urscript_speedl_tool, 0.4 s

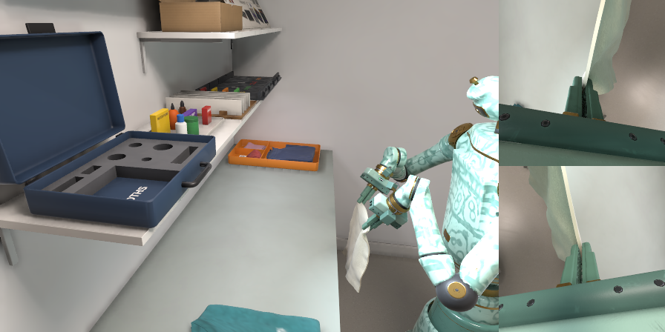R 428 631 1176, -59 76 -27, -81 -56 18, 4. L 389 624 984, -48 82 32, 81 55 -19, 3. Base. Camera 1606, 0 38 92, 100 0 0

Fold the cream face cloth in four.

speedl(in_tool([-0.035, -0.035, 0.114, 0.18, 0.00, 0.07]), a=5) # right
rq_move(242) # right
speedl(in_tool([-0.033, 0.034, 0.115, -0.19, 0.00, -0.04]), a=5) # left
rq_move(248) # left
set_base([0.000, 0.000, 0.000])
